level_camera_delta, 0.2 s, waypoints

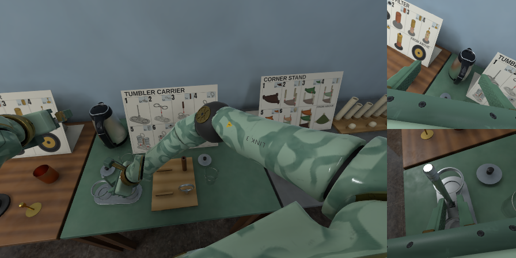R -305 615 248, -71 71 -1, -2 -1 100, 21. L -405 317 310, -36 54 76, 90 -1 44, 110. Base. Camera 1464, 0 75 66, 100 0 0

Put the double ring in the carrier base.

R500500500500500500519 L501501501500500500460 B500500500
